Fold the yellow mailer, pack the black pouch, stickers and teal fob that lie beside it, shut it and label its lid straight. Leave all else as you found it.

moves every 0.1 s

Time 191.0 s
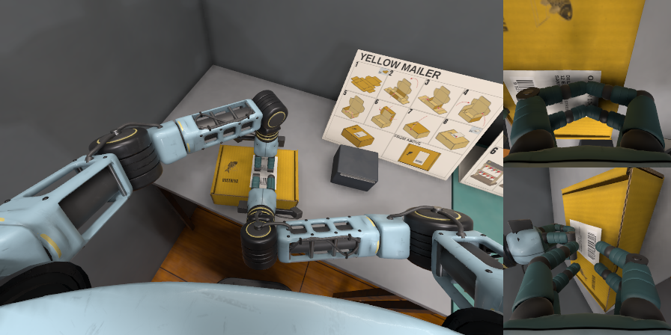C559 R507637319507557582495582443022t519481631i519519631m481519631r481481631e579598275 L509647346500600500509500600000t519505608i519494608m481494608r481505608e446581304 E506559

hold
hold
hold
hold
R499498489502500500500
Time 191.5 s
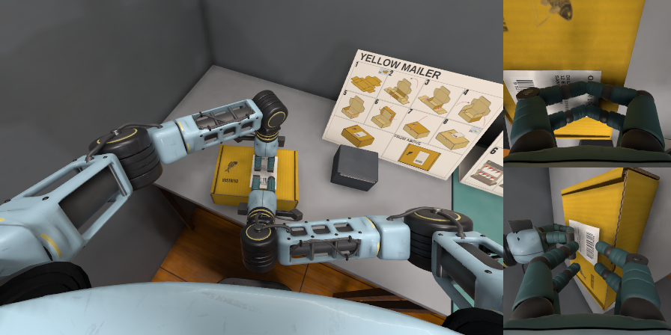C559 R507637318507557582495582443022t519481631i519519631m481519631r481481631e579598275 L509647346500600500509500600000t519505608i519494608m481494608r481505608e446581304 E506559

R500496479504500500500
R509495473
R523495474
R540496480500500500500
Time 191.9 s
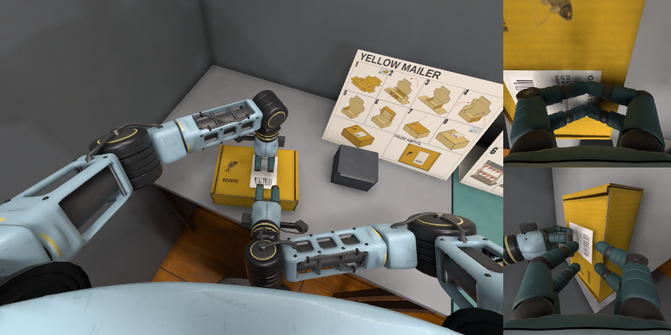C559 R509636311507555583495584445022t519481631i519519631m481519631r481481631e581599273 L510647346500600500509500600000t519505608i519494608m481494608r481505608e446581304 E506559

R553498487498500500500
R561499491497501500500
R565499494496501500500
R566500494495501500500
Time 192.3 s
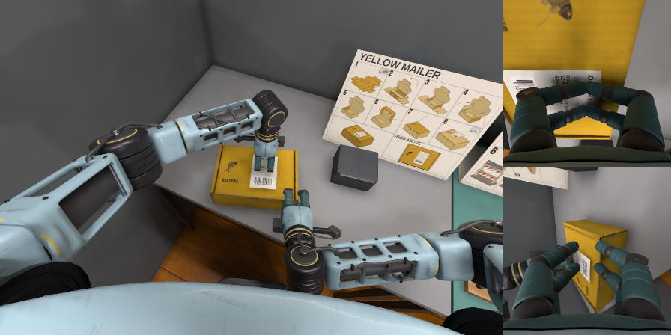C559 R528635308507558582495582443022t519481631i519519631m481519631r481481631e597593267 L509647346500600500509500600000t519505608i519494608m481494608r481505608e446581304 E506559

R564499495495500500500
R557499495496500500500
R546499496497500500500
R530500497 L499502499
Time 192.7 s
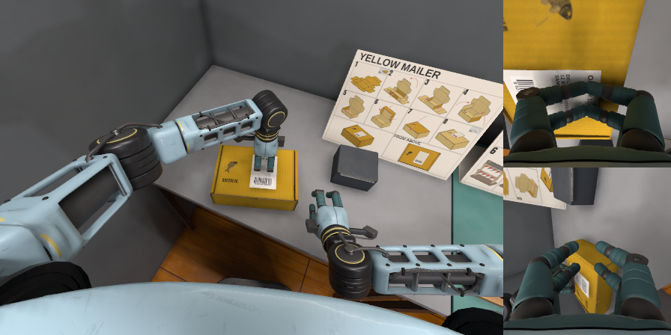C559 R545635306506561579495579439022t519481631i519519631m481519631r481481631e613581258 L509647346500600500509500600000t519505608i519494608m481494608r481505608e446581304 E506559

hold
hold
hold
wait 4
R498500500e499499505
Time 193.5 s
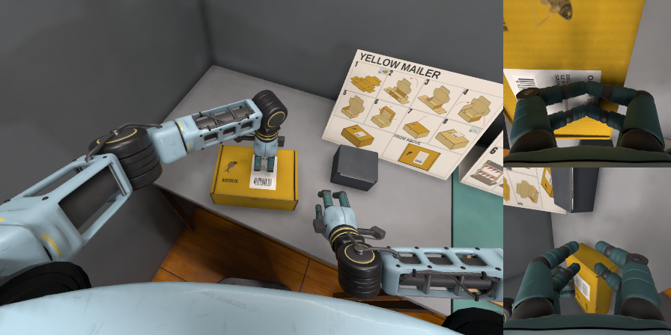C559 R548636306507561579495579439022t519481631i519519631m481519631r481481631e616578255 L509647346500600500509500600000t519505608i519494608m481494608r481505608e446581304 E506559

hold
hold
hold
hold
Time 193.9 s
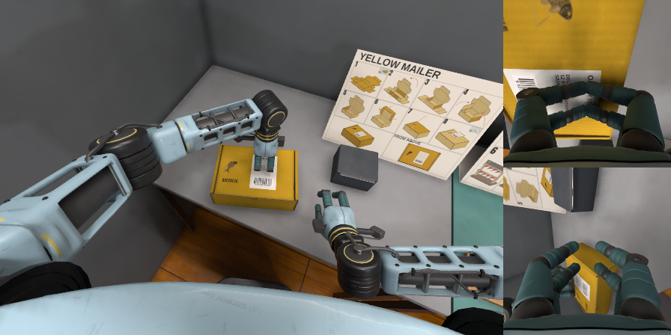C559 R548635306506561579495579439022t519481631i519519631m481519631r481481631e616578256 L509647346500600500509500600000t519505608i519494608m481494608r481505608e446581304 E506559

L504504493
L509506485
L509507472
L505507461
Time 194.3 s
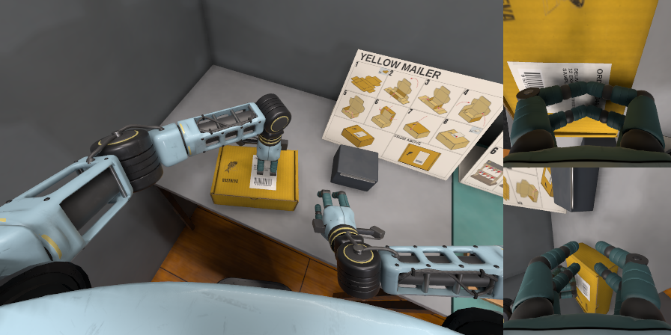C559 R548636306507561579495579439022t519481631i519519631m481519631r481481631e616578256 L511648342500600501509499600000t519505607i519494607m481494607r481505607e446582303 E506559

L499507454499499500500
L495507451
L487507455
L480507464
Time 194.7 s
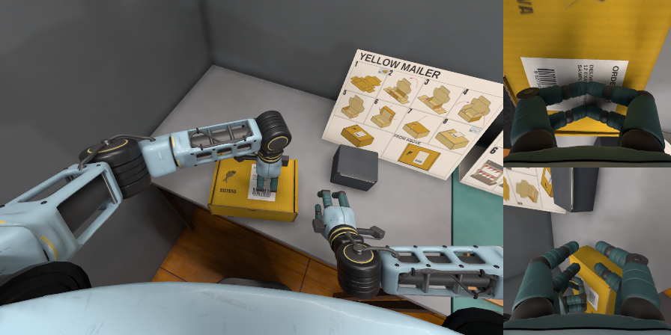C559 R548636306506561579495579439022t519481631i519519631m481519631r481481631e616578256 L510648329501600501508499600000t519505607i519494607m481494607r481505607e440585301 E506559

L479507486
L481507509
L488506529
L493506542
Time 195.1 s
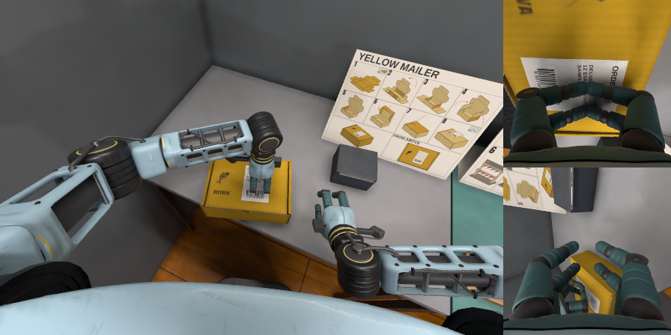C559 R548635307507561579495579439022t519481631i519519631m481519631r481481631e616578257 L506648331500600500508500600000t519505607i519494607m481494607r481505607e435586302 E506559

L498505548
L500502549500500500500
L500493539
L498484526
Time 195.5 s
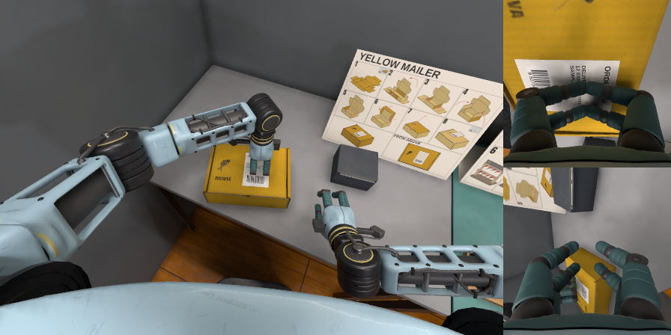C559 R548636307507561579495579439022t519481631i519519631m481519631r481481631e616578256 L506647344500600499508501600000t519505608i519494608m481494608r481505608e441582303 E506559

L498482512
Lt500496497
Lr500493495
L499497499
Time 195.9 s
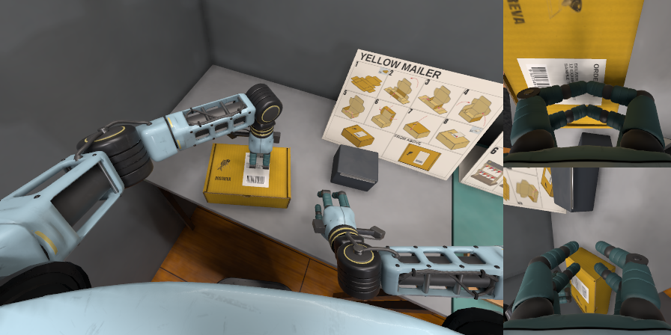C559 R548635306507561579495579439022t519481631i519519631m481519631r481481631e616578255 L506643345500600500509500600000t519505608i519494608m481494608r481505608e441580304 E506559

hold
hold
hold
L499499499t500498499i500503498m500503498r500497498
Lt500500499i500501499m500501499r500499499
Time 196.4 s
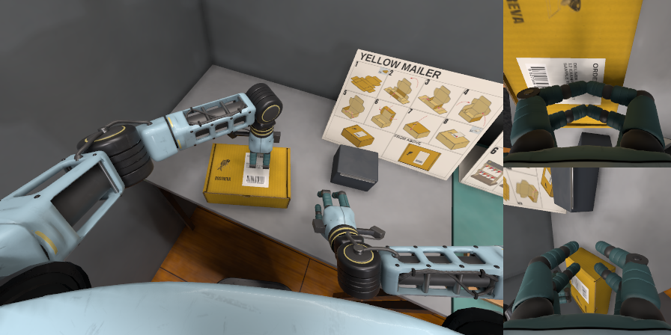C559 R548635306507561579495579439022t519481631i519519631m481519631r481481631e616578255 L506643345500600500508500600000t519505609i519494609m481494608r481506608e442580304 E506559

L498498499m500500499r500500499
Lt500500499
hold
Li500501499
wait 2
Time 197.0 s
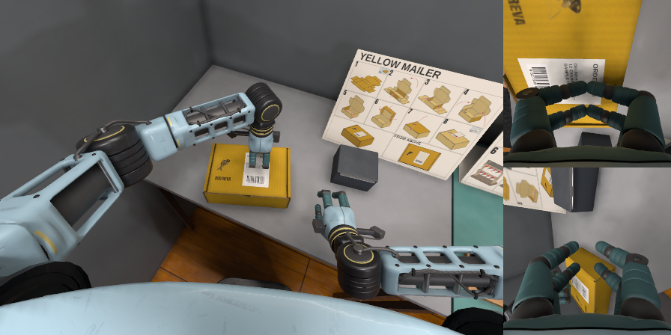C559 R548635306507561579495579439022t519481631i519519631m481519631r481481631e616578255 L505643345500600500508500600000t519506608i519493609m481493608r481506608e441580304 E506559

Rt500488500i500511500m500512500r500488500 L487495496t500501500i500499499m500499500r500501500
Rt500485500i500514500m500515500r500485500 L474491494500500499500t500509502i500491502m500492502r500509502
L457485490500500498500t500518503i500482503m500483503r500518503
L445481488t500518502i500481502m500481502r500519502
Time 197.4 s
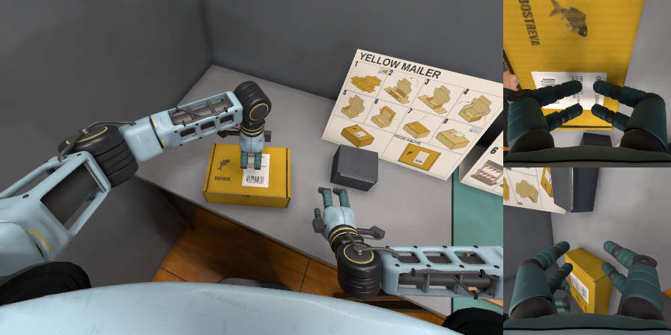C559 R548636306506561579495579439046t519468632i519530631m481531631r481469631e616578255 L500641344501600500508500600012t519515610i519486610m481487610r481514610e434580304 E506559

L438478487499500498500t500513501m500486501
L435477486499500498500i500493500m500493500e435488484
L435477485499500498500
L435476485499500497500t500500499i500501500
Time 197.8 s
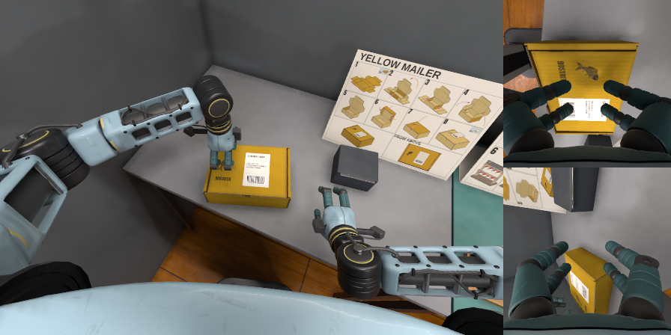C559 R548636306506561579495579439051t519466631i519533631m481533631r481467631e616578255 L479633340504600500508499600037t519527611i519473611m481473611r481526611e415578299 E506559

L435476485i500501500
L436477486499500498500i500501500
L443480487499501498500i500499500
L453483489t500501501i500499500
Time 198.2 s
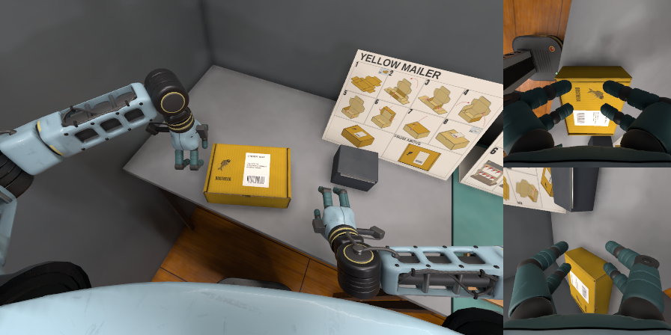C559 R548636306506561579495579439051t519466631i519533631m481533631r481467631e616578256 L461627336507600500508499600036t519526610i519474611m481473611r481526611e398572290 E506559

L469489492
hold
L494497498
hold
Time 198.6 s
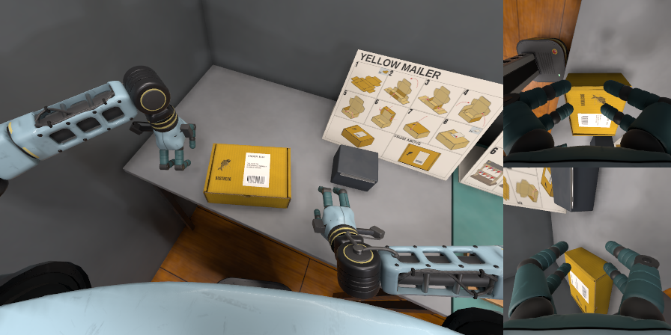C559 R548636306507561579495579439051t519466631i519533631m481533631r481467631e616578256 L455625335507600499509500600037t519527611i519473611m481473611r481526611e392570286 E506559

hold
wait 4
R501499498 L501500499
hold
hold
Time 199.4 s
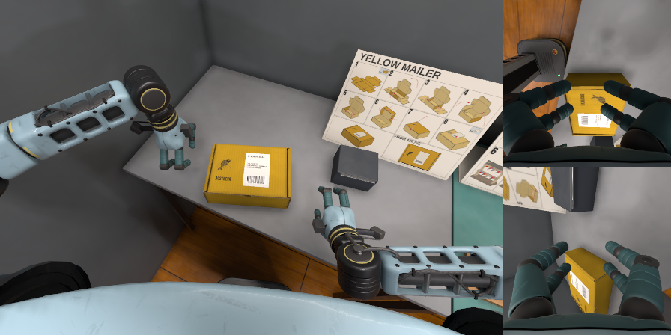C559 R548636306507561579495579439051t519466631i519533631m481533631r481467631e616578255 L455625335507600499509500600037t519527611i519473611m481473611r481526611e392570286 E506559

hold
hold
L514503498
L530507498500499501500
L548512496500499502500
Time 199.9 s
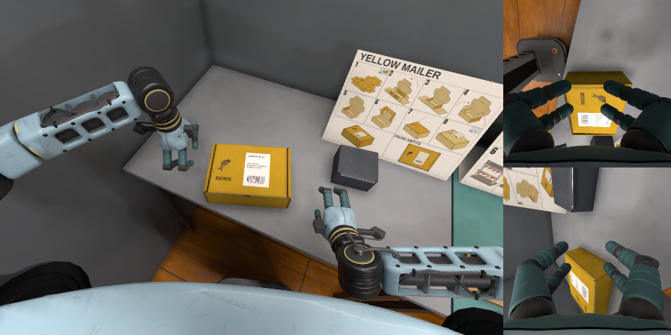C559 R548635306507561579495579439051t519466631i519533631m481533631r481467631e617578255 L458626335507600499509500600037t519527611i519473611m481473611r481526611e394571288 E506559

L561515496500499503500
L569517495501500503500
L573517494501500503500
L573517494501500503500
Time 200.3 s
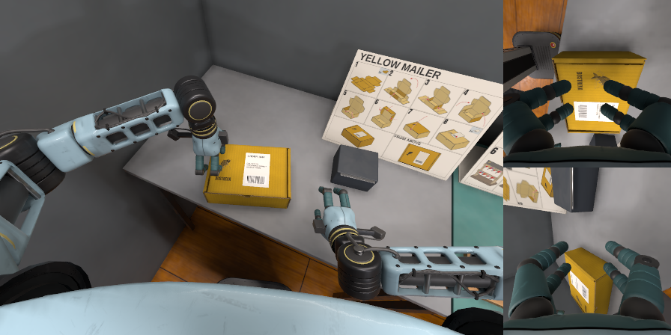C559 R548636306507562579495579439051t519466631i519533631m481533631r481467631e616578255 L477631334503600499508501600037t519527611i519473611m481473611r481526611e409577296 E506559

L572518494501499503500
L565522494
L554527495
L536531496501500501500
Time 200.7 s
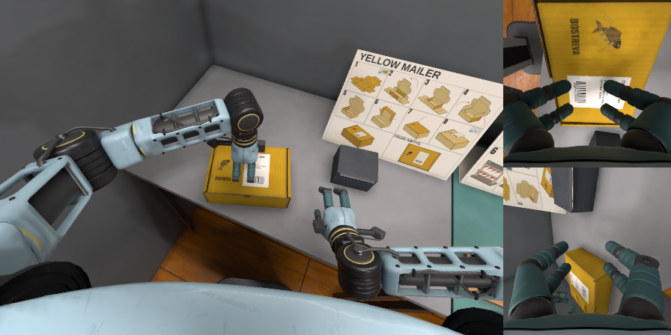C559 R548636306507562579495579439051t519466631i519533631m481533631r481467631e616578255 L495636333500600499508501600037t519527611i519473611m481473611r481526611e427581302 E506559

L519533497
L507530498
L501525499
L499516499
